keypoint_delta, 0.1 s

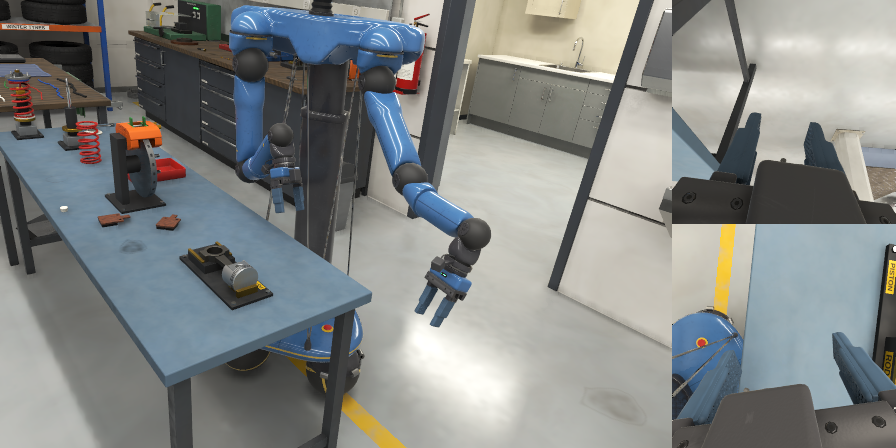R -82 619 1424, 21 90 -38, -54 -22 -81, 94. L 290 684 1002, -36 91 -22, 52 0 -85, 46. Base. Camera 753, 4 42 91, 100 -10 0

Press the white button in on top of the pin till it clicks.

R500500500 L500500500 B500496437
